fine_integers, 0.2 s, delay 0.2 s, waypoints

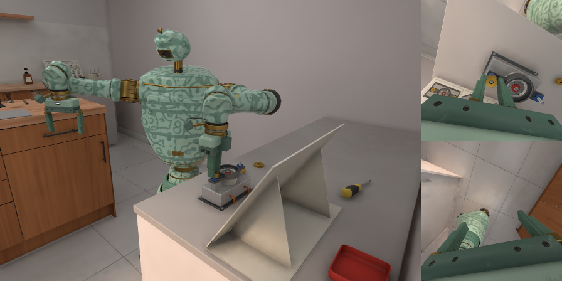R 431 -373 153, 0 0 -100, 0 -100 0, 110. L 615 218 109, 0 -2 -100, -92 39 -1, 24. Base. Camera 1318 274 447, -94 -9 -32, -11 99 2
43067,-37256,15279,31409,38,-14,11000,61451,21800,10941,17274,-26124,241,2427,0,0,0

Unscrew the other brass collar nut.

43047,-37231,15318,31408,13,-12,11000,61606,22153,11191,27579,-14913,74,0,-7,12,8
